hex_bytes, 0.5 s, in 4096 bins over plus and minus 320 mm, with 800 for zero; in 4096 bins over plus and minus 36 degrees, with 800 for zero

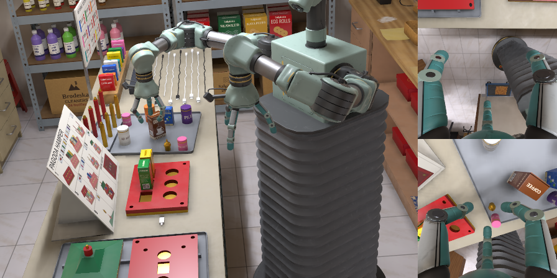R -297 976 1958, 0 100 0, 83 0 56, 58, tips 0 -37 146, 32 18 146, -32 19 147. L 33 795 1458, 0 100 0, -52 0 85, 142, tips 0 82 147, 71 -41 147, -71 -41 147. Base. Camera 1124, -4 49 87, 100 8 0

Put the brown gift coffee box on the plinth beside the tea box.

9B493B83E7FC7F47C3971800800800800800800800800800800800800800800800000800800800800800800800800800800800800
